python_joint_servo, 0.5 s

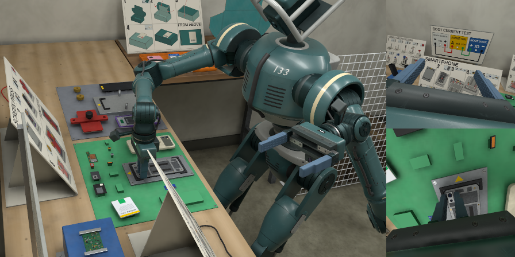R joints 68 25 -74 90 -110 95 75, 480 -86 23, 0 0 -100, -23 -97 0, 17. L joints 6 51 37 140 -128 70 13, 432 384 356, 99 -3 -11, -4 -99 -13, 110. Torso joints 340. Base. Camera 1058 868 862, -53 -67 -51, -82 57 10
right.servo_j([1.188, 0.431, -1.299, 1.568, -1.914, 1.666, 1.307])
right.gripper.move(0.017)
left.servo_j([0.105, 0.883, 0.652, 2.442, -2.242, 1.218, 0.227])
left.gripper.move(0.110)
torso.move(0.340)
base.move(0.000, 0.000, 0.000)

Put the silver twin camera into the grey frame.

right.servo_j([1.237, 0.587, -1.347, 1.821, -2.180, 1.611, 1.398])
right.gripper.move(0.020)
left.servo_j([0.105, 0.882, 0.650, 2.442, -2.244, 1.218, 0.227])
